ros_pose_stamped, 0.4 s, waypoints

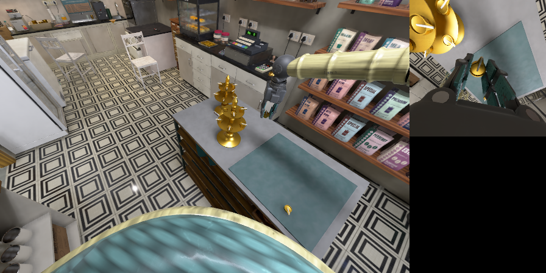R 806 -23 1147, -1 0 -100, 14 -99 0, 30. Base. Camera 123 30 1643, 62 26 -74, 39 -92 0
pose: {position: {x: 0.8060, y: -0.0232, z: 1.1467}, orientation: {x: -0.998, y: -0.069, z: 0.003, w: 0.000}}
gripper: {position: 0.0296}
base: {forward: 0.0000, left: 0.0000, turn_left: 0.000}

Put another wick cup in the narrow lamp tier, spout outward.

pose: {position: {x: 0.8848, y: 0.0863, z: 1.1809}, orientation: {x: -0.994, y: -0.113, z: 0.000, w: 0.001}}
gripper: {position: 0.0248}
base: {forward: -0.0001, left: 0.0000, turn_left: 0.000}
